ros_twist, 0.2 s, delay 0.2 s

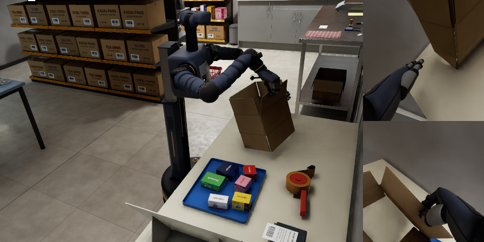R 552 -165 1102, 5 -1 -100, 100 -8 5, 0, tips 17 43 123, 21 56 125, 4 53 124, -12 50 120, -27 54 108. L 515 209 872, 20 -15 -97, -79 56 -24, 29, tips 56 -104 74, 27 -143 97, 4 -153 102, -18 -145 97, -40 -122 85. Base. Camera 777 -1628 1786, -40 77 -49, 91 42 -9

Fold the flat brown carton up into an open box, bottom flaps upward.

right_twist: {linear: {x: 0.147, y: 0.042, z: -0.082}, angular: {x: -0.01, y: 0.00, z: 0.51}}
right_gripper: {position: 0.000}
right_thumb: {thumb_x: -0.007, thumb_y: -0.003, thumb_z: 0.002}
right_index: {index_x: 0.000, index_y: 0.000, index_z: 0.000}
right_middle: {middle_x: 0.000, middle_y: 0.000, middle_z: 0.000}
right_ring: {ring_x: 0.000, ring_y: 0.000, ring_z: 0.000}
right_little: {little_x: 0.000, little_y: 0.000, little_z: 0.000}
left_twist: {linear: {x: 0.000, y: 0.000, z: 0.000}, angular: {x: 0.00, y: 0.00, z: 0.00}}
left_gripper: {position: 0.029}
left_thumb: {thumb_x: 0.000, thumb_y: 0.000, thumb_z: 0.000}
left_index: {index_x: 0.000, index_y: 0.000, index_z: 0.000}
left_middle: {middle_x: 0.000, middle_y: 0.000, middle_z: 0.000}
left_ring: {ring_x: 0.000, ring_y: 0.000, ring_z: 0.000}
left_little: {little_x: 0.000, little_y: 0.000, little_z: 0.000}
cmd_vel: {linear: {x: 0.000, y: 0.000}, angular: {z: 0.00}}
